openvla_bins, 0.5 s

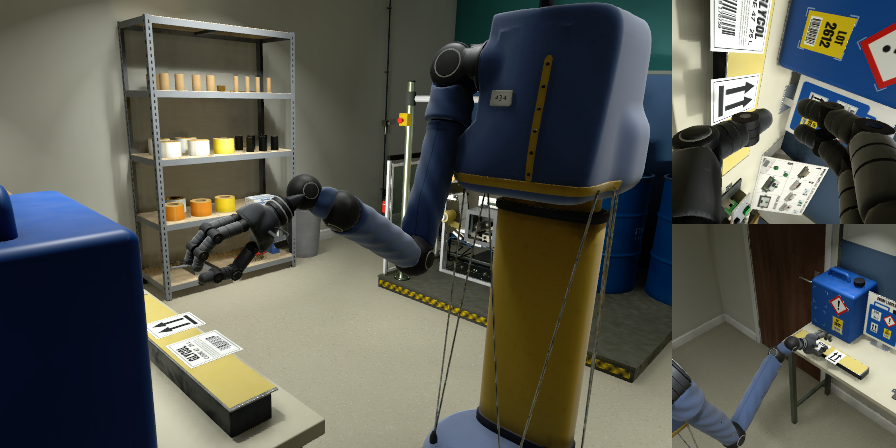R -257 85 942, -72 58 -38, -23 -72 -66, 24, tips 0 -24 177, 15 23 178, -15 23 178. Base. Camera 482, 1 -97 -25

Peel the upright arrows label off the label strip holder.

128 191 174 96 133 105 41 128 128 128 128 128 128 128 128 128 128 128 128
